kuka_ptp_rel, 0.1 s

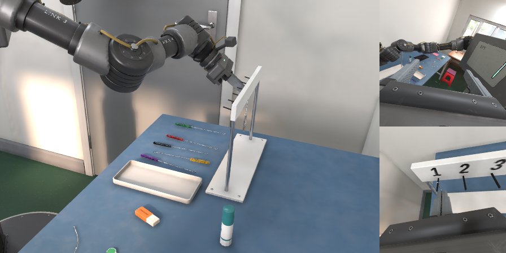R joints 57 24 -55 74 -42 -78 -66, 746 -287 185, 65 -41 -64, -53 -85 0, 1. L joints 57 42 -34 112 -55 46 -104, 428 107 465, -34 -94 -7, -94 33 11, 110. Torso joints 804. Camera 239 -1139 587, 32 82 -48, 94 -35 3

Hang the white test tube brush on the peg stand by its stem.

R: GRIP(0.0)
